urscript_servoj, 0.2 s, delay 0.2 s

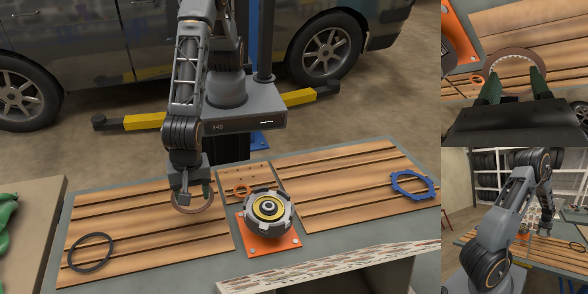R joints 18 34 101 -1 45 -23, 508 -144 117, 1 -1 -100, 10 -100 1, 54. Torso joints 541. Base. Camera 1009 -102 673, -77 5 -64, 11 99 -5
servoj([0.3089, 0.5932, 1.7588, -0.0088, 0.7807, -0.3982])
rq_move(108)
set_torso([0.541])
set_base([0.000, 0.000, 0.0000])

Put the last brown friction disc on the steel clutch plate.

servoj([0.0950, 0.5848, 1.7276, -0.0041, 0.8228, -0.1887])
rq_move(102)
